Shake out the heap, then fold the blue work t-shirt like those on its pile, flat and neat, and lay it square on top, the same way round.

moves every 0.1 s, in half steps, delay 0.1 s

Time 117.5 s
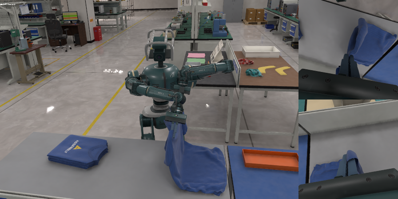C524 R525690543478576439403486519002e477650623 L543690639480592466597514481003e627636673

R529500500 L526500499 B498488498
R526500499 L524500500 B498489498
R523502499 L522500500 B498490499
R523500499 L522500500 B498490499
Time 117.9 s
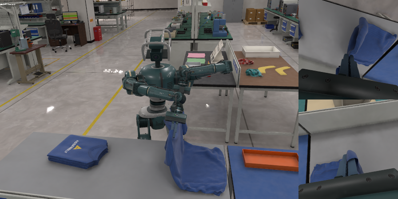C524 R525690543478576439403486518002e480652625 L543690639480592466597514482003e626639677

R524498500 L521500503 B498491498
R519500499 L518500502 B498492498
R517500500498498501500 L517498500500498500500 B498492499
R517500500 L514498500 B498493500
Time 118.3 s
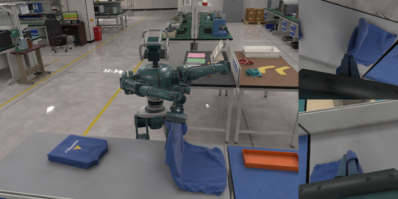C524 R525690543478576439403486519002e482654628 L543690639480592466597514481003e625641680

R514500500 L512500499 B499494499
R513500498 L513500501 B499495499
R511500498 L512500499 B499495499
R509500499 L507500500 B499496500
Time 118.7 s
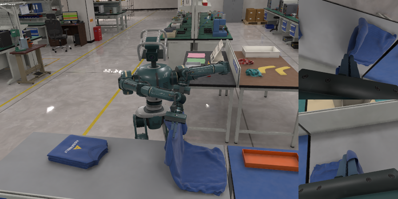C524 R525690543478576439403486518002e485655631 L543690639481592466597514482003e624642683

R507498500 L506500501
R506500501 B500498500
L504500499
hold
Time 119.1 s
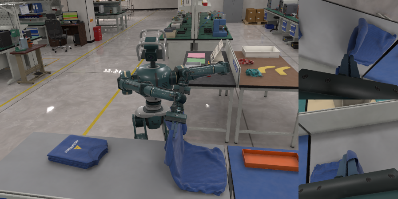C524 R525690543478576438403486518002e490657634 L543690639481592465597514482003e623643684

hold
R501500502
hold
hold
